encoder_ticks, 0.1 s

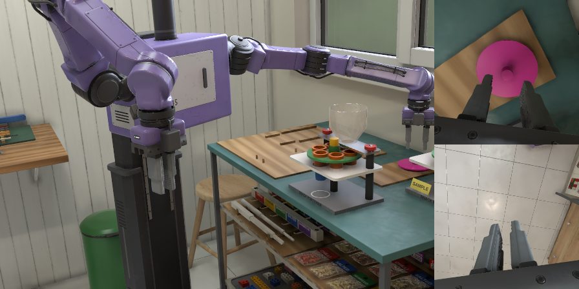R joints 164 27 -3 111 -14 -64 26, 455 -355 266, -1 0 -100, 0 100 0, 16. L joints 61 72 109 53 -64 -94 -55, 473 652 83, 0 -1 -100, 89 46 0, 40. Torso joints 724. Base. Camera 1221 -915 634, -70 65 -30, 69 72 -7
3914,2360,2014,3307,1884,1316,2341,16,2743,2867,3291,2652,1324,983,1424,40,724,0,0,2048

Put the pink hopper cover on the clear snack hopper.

3915,2360,2013,3307,1884,1316,2341,16,2726,2853,3279,2636,1317,1024,1403,40,724,0,0,2048
